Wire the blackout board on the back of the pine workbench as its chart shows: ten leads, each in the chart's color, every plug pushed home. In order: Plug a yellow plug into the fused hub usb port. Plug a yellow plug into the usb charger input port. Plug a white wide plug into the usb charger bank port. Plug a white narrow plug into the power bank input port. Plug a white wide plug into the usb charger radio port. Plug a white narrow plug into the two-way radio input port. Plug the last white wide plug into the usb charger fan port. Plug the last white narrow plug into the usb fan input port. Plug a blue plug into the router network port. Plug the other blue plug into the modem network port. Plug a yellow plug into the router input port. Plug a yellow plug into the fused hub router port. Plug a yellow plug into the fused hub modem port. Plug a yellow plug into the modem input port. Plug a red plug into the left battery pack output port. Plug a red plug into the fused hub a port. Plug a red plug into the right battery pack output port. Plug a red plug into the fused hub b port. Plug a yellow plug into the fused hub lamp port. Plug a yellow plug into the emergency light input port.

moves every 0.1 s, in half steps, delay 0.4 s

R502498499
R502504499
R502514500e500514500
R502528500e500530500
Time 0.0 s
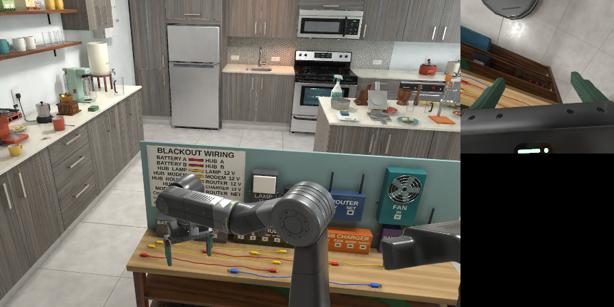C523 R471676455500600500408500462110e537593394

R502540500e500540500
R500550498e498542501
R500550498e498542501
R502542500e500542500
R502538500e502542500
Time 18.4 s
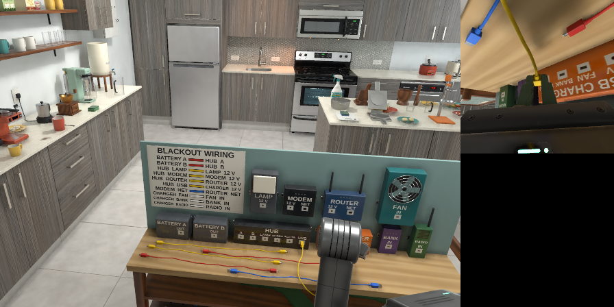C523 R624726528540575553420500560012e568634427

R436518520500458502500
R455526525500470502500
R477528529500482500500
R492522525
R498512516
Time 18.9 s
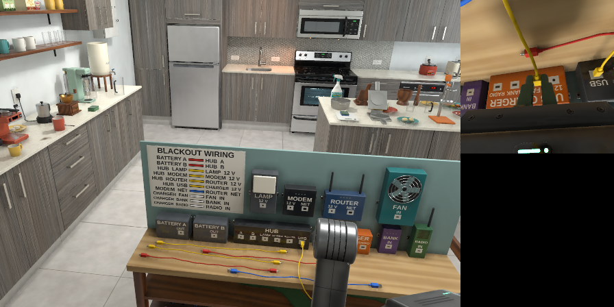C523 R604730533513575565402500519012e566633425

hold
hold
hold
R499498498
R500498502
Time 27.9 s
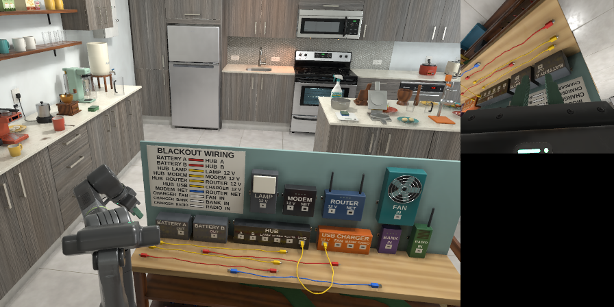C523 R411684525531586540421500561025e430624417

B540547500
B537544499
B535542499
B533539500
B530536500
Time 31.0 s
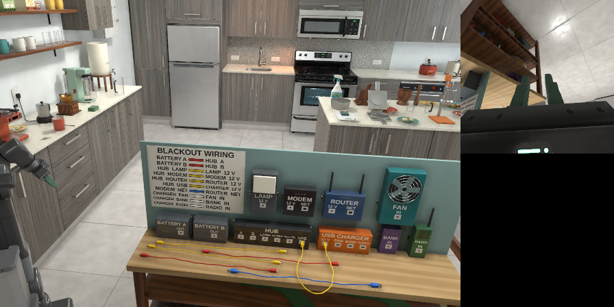C523 R304684584531586540421500561025e321624477

B542514501
B532510500
B521507500
B510503500
hold
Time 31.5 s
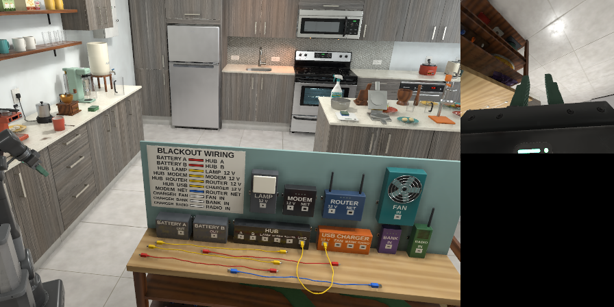C523 R284684607531586540420500560025e301624499

hold
hold
hold
B501501499
B505504494
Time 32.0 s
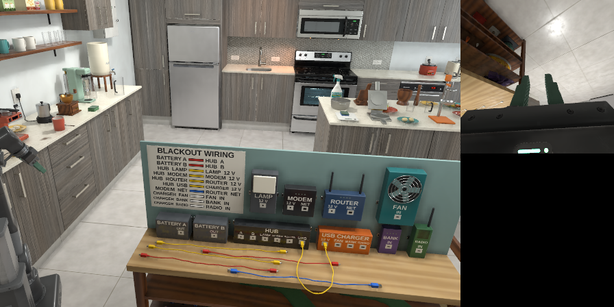C523 R281684611531586540420500560025e297624504

B511510486
B519516477
B527522469
B534527462
B539532455
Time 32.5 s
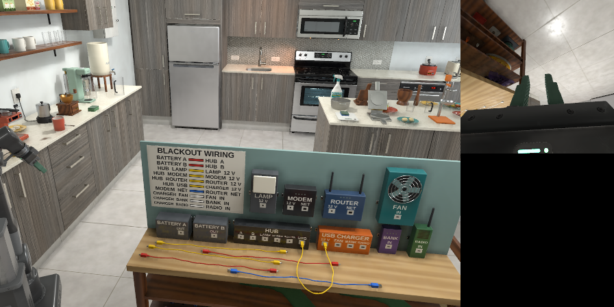C523 R281684612531586540421500561025e296624504

B544536448
B549539443
B552540440
B554542438
B555543436
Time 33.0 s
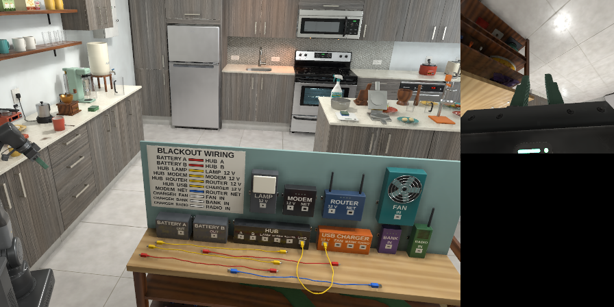C523 R278684624536586535430500571025e280624514

B555543436
B554542438
B551540441
B548537445
B543534450
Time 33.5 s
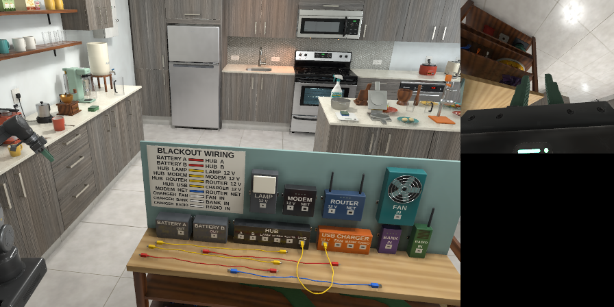C523 R277684648544586525450500587025e250624542

B538530456
B531526463
B524521471
B517515479
B510508488
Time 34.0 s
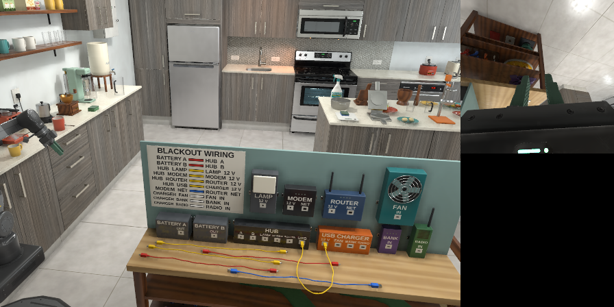C523 R280684666548586516468500595025e233624568

hold
B501501499
hold
B502502498
B503502497
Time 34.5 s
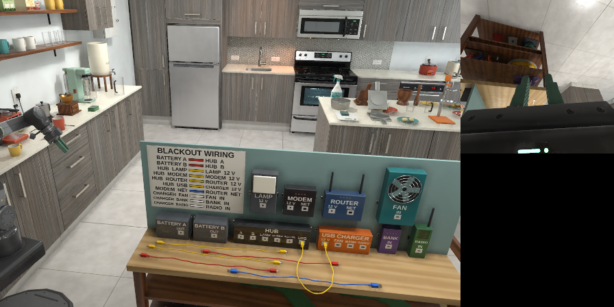C523 R282684672549586512475500597025e229624577

B504503496
B504504495
B504504494
B505504494
B506505493
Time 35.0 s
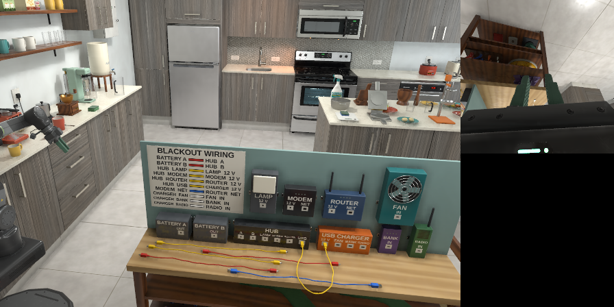C523 R283684672549586512476500597025e228624578

B507506492
B507506492
B507506492
B507506491
B508506490
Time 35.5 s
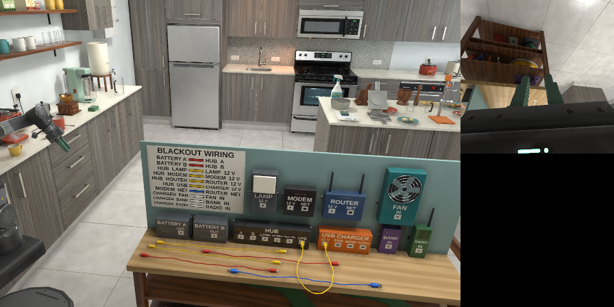C523 R283684674549586511478500598025e227624582

B508507490
B508507491
B508507491
B508507490
B508507490
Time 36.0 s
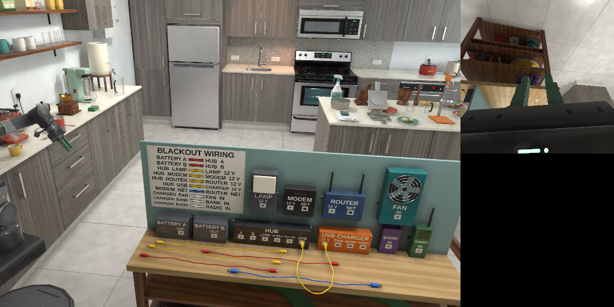C523 R285684677550586509481500598025e225624585

B508507490
B508507490
B508507490
B508507491
B507506492
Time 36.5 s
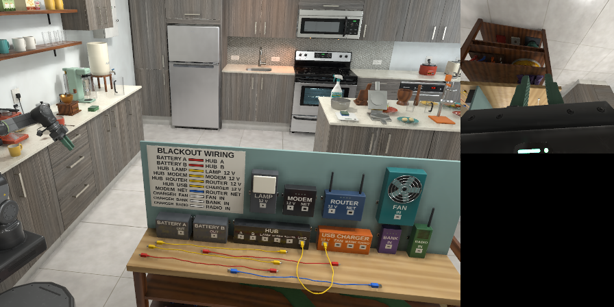C523 R286684680550586508485500599025e223624591

B507506492
B506506492
B506505493
B505504494
B505504494
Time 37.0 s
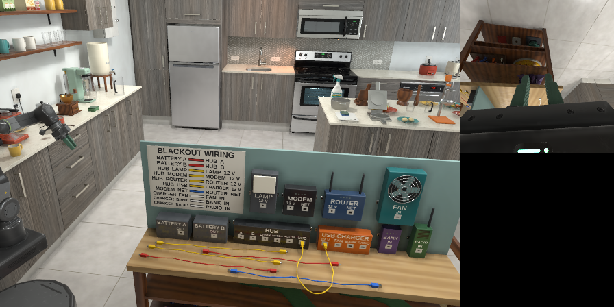C523 R288684683550586506488500599025e221624596

B504504495
B504503496
B503502497
B502502497
hold
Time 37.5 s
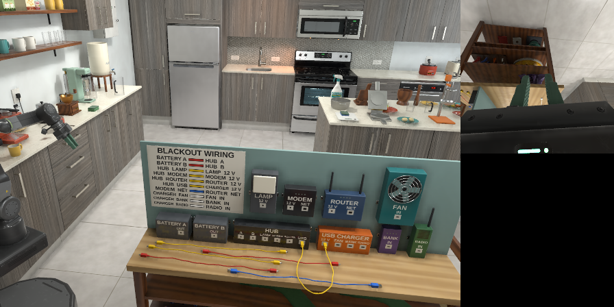C523 R289684684550586505491500600025e221624599

hold
hold
hold
hold
hold
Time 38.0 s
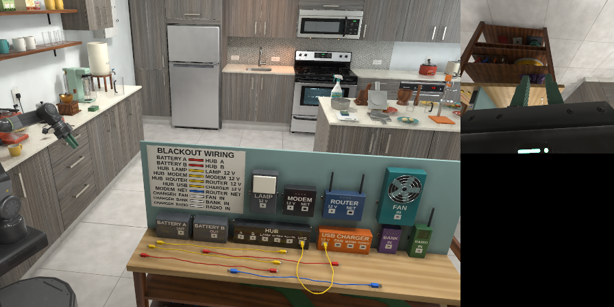C523 R289684685550586504492500600025e220624601

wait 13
B503500499
B509500496
B517499492
B525499488
B532498484
B539498480
B546498477
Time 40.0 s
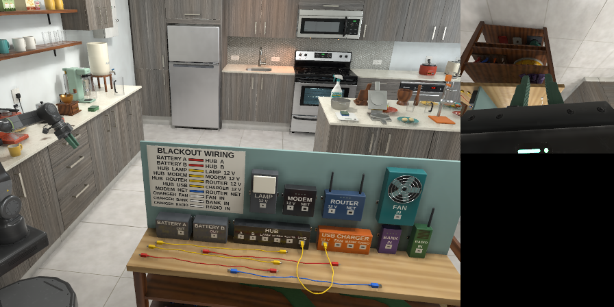C523 R290684686550586504492500600025e221624602

B553497475
B558496472
B562496470
B566496468
B569496466
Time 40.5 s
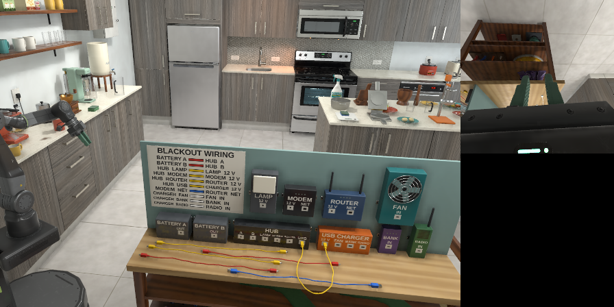C523 R307684699551586500499500600025e233624623

B571495465
B572495465
B572495465
B571496465
B569496466
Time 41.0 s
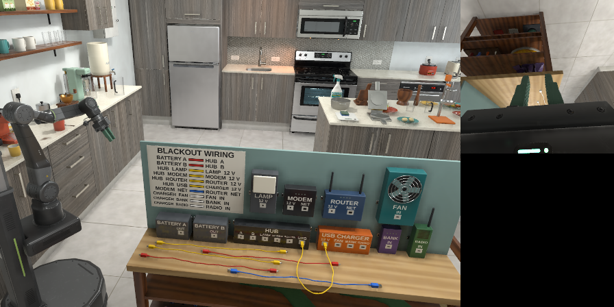C523 R333684716550586495510500600025e250624646

B567496467
B564496469
B559496471
B554496473
B548497476
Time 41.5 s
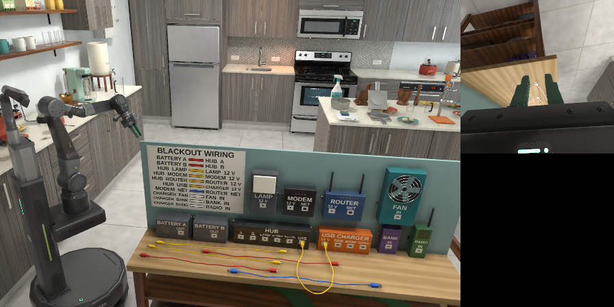C523 R367684733549586488523500597025e276624674

B542498480
B535499483
B527499486
B519499490
B512499495
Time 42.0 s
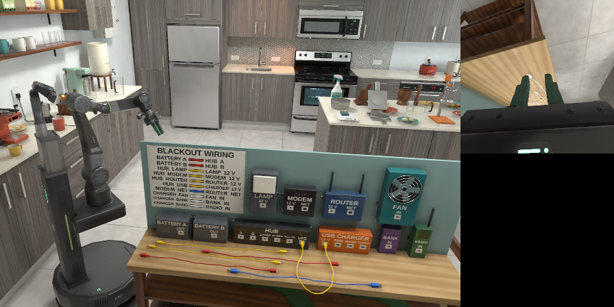C523 R399684743547586483534500594025e303624696

B505500498
B501503496
B502507491
B504511484
B506515478
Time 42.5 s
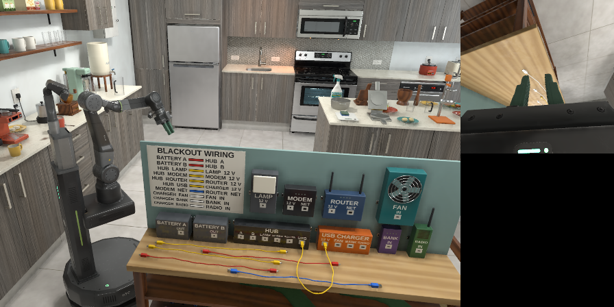C523 R410684746547586481537500593025e310624702

B507519472
B509524467
B510528461
B512531455
B514534450
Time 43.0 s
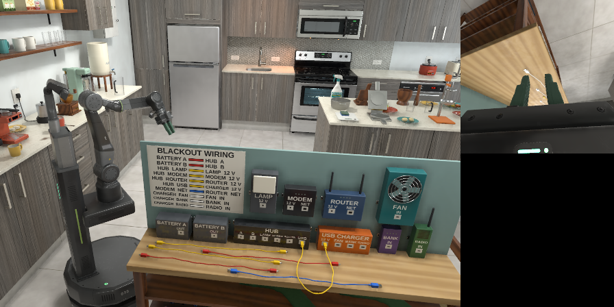C523 R410684745546586479542500591025e308624708

B515537446
B516541441
B518544436
B520547432
B521549429
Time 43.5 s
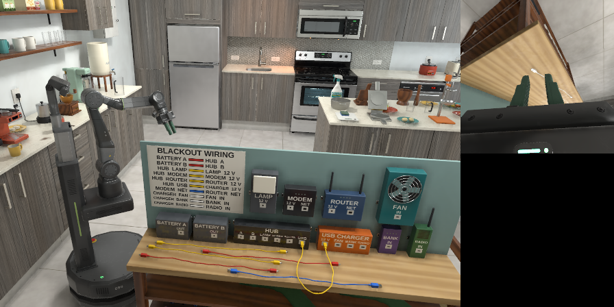C523 R412684745542586472555500584025e306624721

B522551425
B523553422
B523555420
B524556418
B525557416
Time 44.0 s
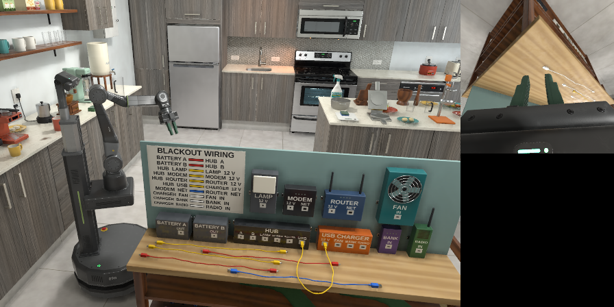C523 R414684743533586462575500566025e306624750

B526558415
B526559414
B526559413
B525559413
B525558414
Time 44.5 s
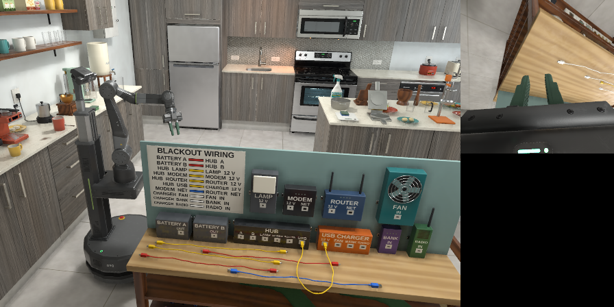C523 R417684739520586454591500540025e316624780

B525558415
B525557416
B525556417
B524555419
B523554422
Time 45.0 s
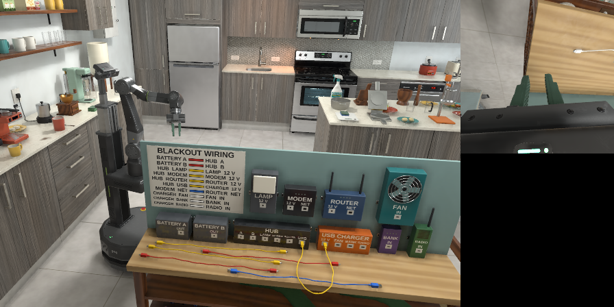C523 R418684735505586450600500509025e336624805

B522551425
B520549429
B519546432
B518544436
B517541441
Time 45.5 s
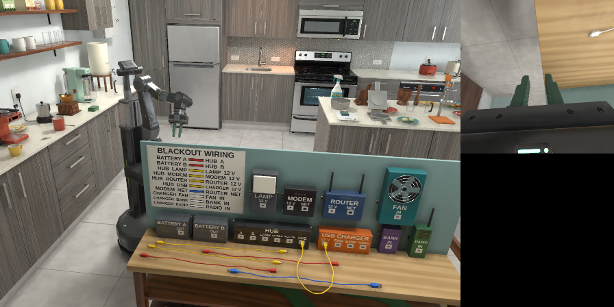C523 R418684731489586451598500479025e360624822

B515538446
B514534450
B512531455
B511527460
B509523466
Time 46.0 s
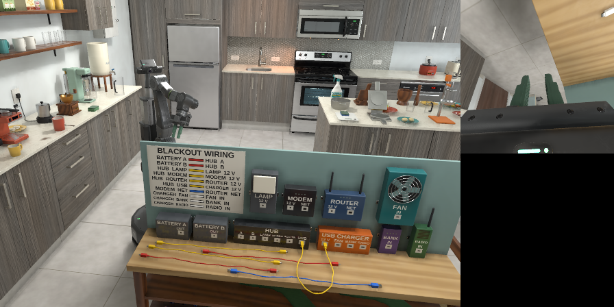C523 R417684728478586455590500456025e382624830

B507519472
B505516478
B504512484
B503507490
hold
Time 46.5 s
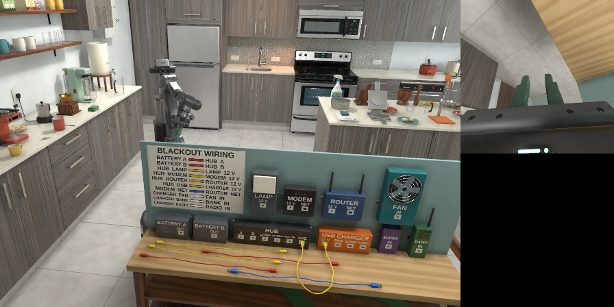C523 R416684726471586459582500443025e396624833

hold
hold
hold
hold
R509508496500504500503
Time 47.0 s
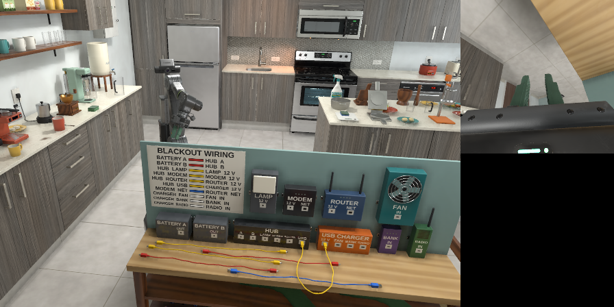C523 R416684725469586460580500440025e399624833

R523520489500512500500
R542538479500520500500
R558552473500528500500
R569562467500532500500
R574566466500534500500
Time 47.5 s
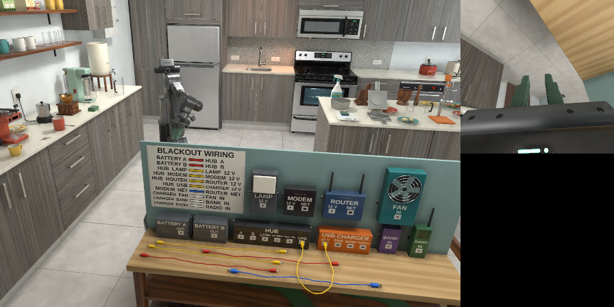C523 R418686724468586461577500437025e401624830

R574568466500536500500
R574566466500536498500
R573566468500534498500
R573566468500534500500
R573566468498534500500
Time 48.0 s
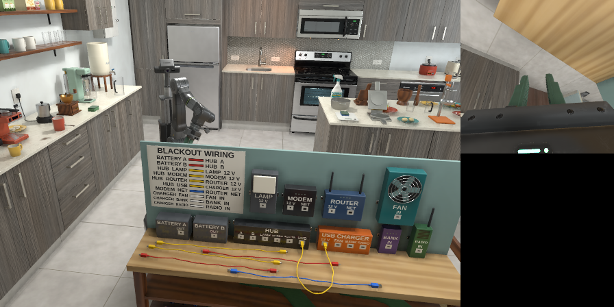C523 R436702716457586472555501417028e418626808

R573564468499534498500
R569560469500534498500
R567558471500532500500
R559550475500528500500
R550542479500522500500
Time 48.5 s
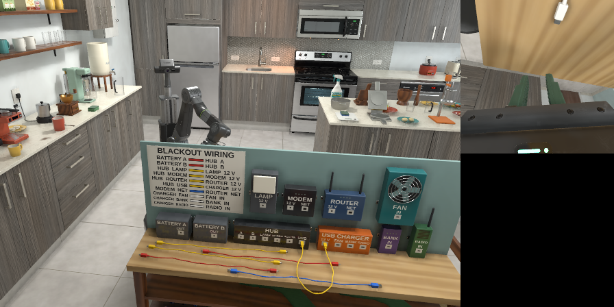C523 R454719708451586486528500404028e435634791

R537530484499516498500
R523518491499510498500
R509506498
R502502500500502500500
hold
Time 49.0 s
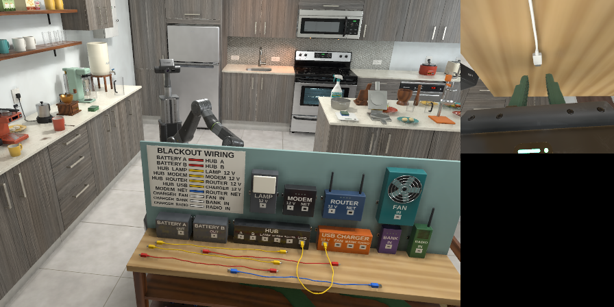C523 R472733700450586499502500400028e453651773

hold
hold
hold
R496496501
hold
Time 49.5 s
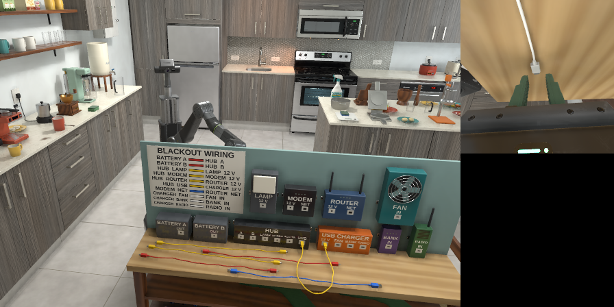C523 R473734700450586501499500400028e455653772

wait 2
R491506502500498500500
R485516503500496500500
R481528504500496500500
R481534504500496498500
R487532503
R493526503500498500500
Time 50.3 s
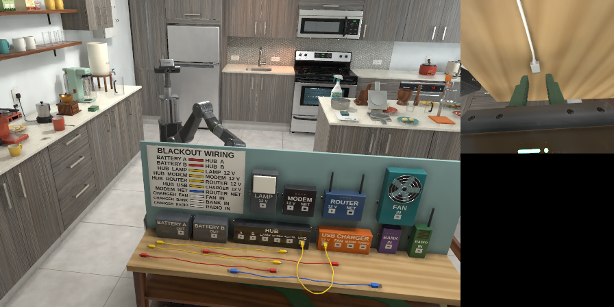C523 R472735700450586500500500400028e454652772

R498520501
R498514501
hold
hold
R500502502500500500472
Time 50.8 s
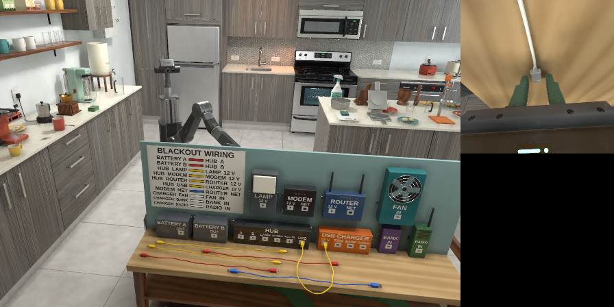C523 R469743700450587499503500400028e454653771

hold
hold
hold
R498502501
hold
hold
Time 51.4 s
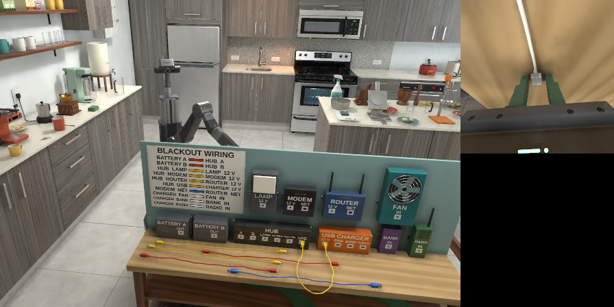C523 R469744700450586499503500400027e454653771

hold
R498492501
R498478501
R498454501
R497434505500498502500
R493418511499494506500
R490406516500488510500
R484398523499484514500
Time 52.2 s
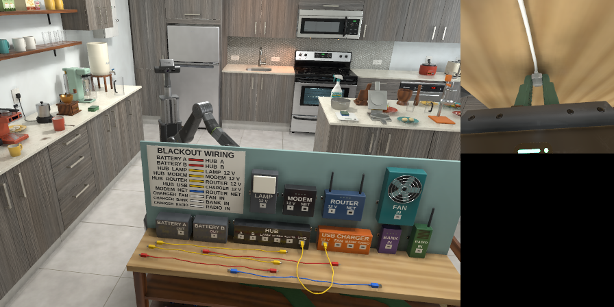C523 R469741700450587499503500400016e453652772

R483394527498480518500
R483392529497478520500
R481392526497478522500
R481392526495480519500
R483392527495480519500
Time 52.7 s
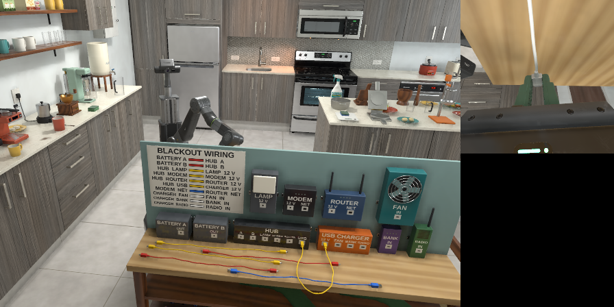C523 R467720703445583494511500401016e449645779

R483392529493478519500
R483392529493478519500
R483390529491478519500
R483392527491480519500
R482394531491480519500
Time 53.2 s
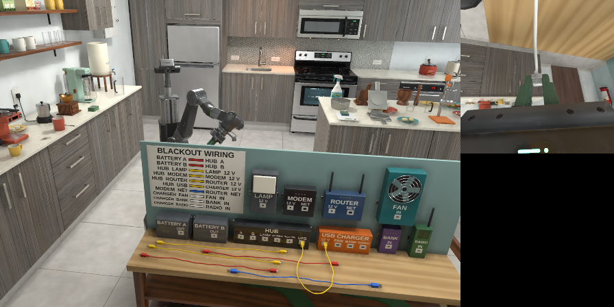C523 R463689711433570477533500405016e441635794

R481396537490480518500
R480396540490478518500
R478396542488478516500
R478398542488478516500
R480398542488478516500
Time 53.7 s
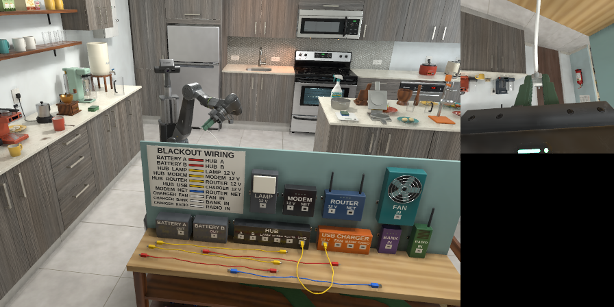C523 R459660719429556458551500414016e432629806

R482398543486480515500
R479398544486480515500
R480400542487480513500
R480400542485478513500
R482402541485480513500
